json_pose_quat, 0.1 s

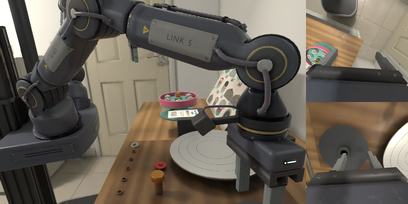R 479 -617 75, 0 1 -100, 8 100 1, 60. L 402 262 267, 0 0 -100, 0 100 0, 110. Base. Camera 282 -843 329, 17 95 -28, 98 -20 -8
{"right": {"position": [0.479, -0.617, 0.075], "rotation": [0.002, -0.040, -0.999, -0.004], "gripper": 0.060}, "left": {"position": [0.402, 0.262, 0.267], "rotation": [0.001, 0.000, -1.000, 0.000], "gripper": 0.110}, "base": [0.000, 0.000, 0.000]}

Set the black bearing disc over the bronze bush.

{"right": {"position": [0.479, -0.656, 0.064], "rotation": [0.001, -0.050, -0.999, -0.003]}, "left": {"rotation": [0.001, 0.000, -1.000, -0.001]}}
